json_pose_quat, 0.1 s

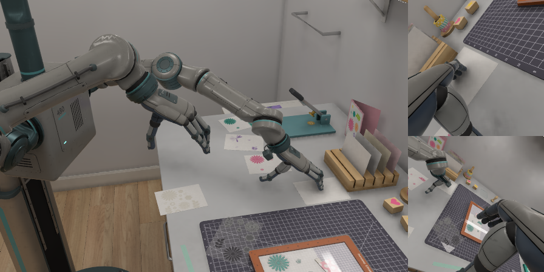R 493 -181 1070, 0 0 -100, 98 22 0, 93, tips 15 -10 122, 21 103 119, 4 105 123, -13 105 119, -28 101 98. L 742 81 782, -13 1 -99, -99 -9 13, 93, tips 15 37 105, 21 -131 99, 4 -134 102, -12 -132 100, -32 -124 77. Camera 700 -842 1508, -19 83 -52, 98 21 -2
{"right": {"position": [0.493, -0.181, 1.070], "rotation": [0.001, -0.624, -0.781, 0.001], "gripper": 0.093, "thumb": [0.015, -0.010, 0.122], "index": [0.021, 0.103, 0.119], "middle": [0.004, 0.105, 0.123], "ring": [-0.013, 0.105, 0.119], "little": [-0.028, 0.101, 0.098]}, "left": {"position": [0.742, 0.081, 0.782], "rotation": [0.041, 0.735, -0.675, -0.051], "gripper": 0.093, "thumb": [0.015, 0.037, 0.105], "index": [0.021, -0.131, 0.099], "middle": [0.004, -0.134, 0.102], "ring": [-0.012, -0.132, 0.100], "little": [-0.032, -0.124, 0.077]}}

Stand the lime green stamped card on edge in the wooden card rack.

{"right": {"position": [0.493, -0.181, 1.071]}, "left": {"position": [0.719, 0.076, 0.781], "rotation": [0.043, 0.742, -0.666, -0.055], "index": [0.021, -0.130, 0.099], "middle": [0.004, -0.132, 0.103]}}
